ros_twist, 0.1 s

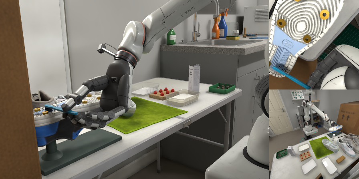R 418 427 868, 3 99 -11, -10 -11 -99, 0, tips 21 54 176, 29 74 177, 6 75 177, -17 76 173, -39 74 155. Base. Camera -112 767 1072, 66 -71 -24, -74 -67 -3

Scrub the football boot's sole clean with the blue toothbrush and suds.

twist: {linear: {x: -0.081, y: 0.004, z: -0.034}, angular: {x: -0.04, y: -0.45, z: 0.01}}
gripper: {position: 0.000}
thumb: {thumb_x: 0.000, thumb_y: 0.000, thumb_z: 0.000}
index: {index_x: 0.000, index_y: 0.000, index_z: 0.000}
middle: {middle_x: 0.000, middle_y: 0.000, middle_z: 0.000}
ring: {ring_x: 0.000, ring_y: 0.000, ring_z: 0.000}
little: {little_x: 0.000, little_y: 0.000, little_z: 0.000}
cmd_vel: {linear: {x: 0.000, y: 0.000}, angular: {z: 0.00}}
